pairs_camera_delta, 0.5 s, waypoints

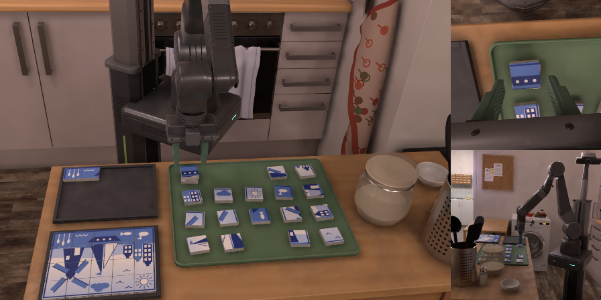R -86 25 1230, -6 80 60, 98 -6 18, 54. Base. Camera 825, 6 -80 -60

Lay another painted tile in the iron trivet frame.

position x=-1 y=+10 z=+7 rotation rx=+0.0 ry=+0.1 rz=-0.3 | base forward=+0 left=+0 turn_left=+0.0
